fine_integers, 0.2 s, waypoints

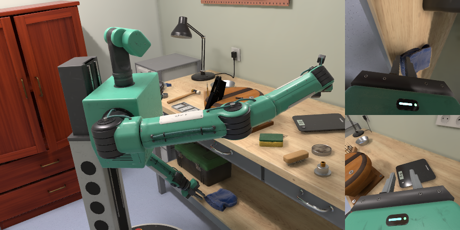R 763 207 1033, 4 86 -50, 100 -5 0, 40. L 220 531 275, 64 23 -73, 69 25 68, 15. Camera 521 -1220 1536, -22 90 -38, 98 19 -11
76254,20745,103332,-16272,-15535,-9382,3993,22046,53054,27487,14872,21163,8338,1462

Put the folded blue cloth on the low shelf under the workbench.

76260,20757,103326,-16339,-15541,-9343,3993,21466,52677,28745,14932,21132,8229,1462
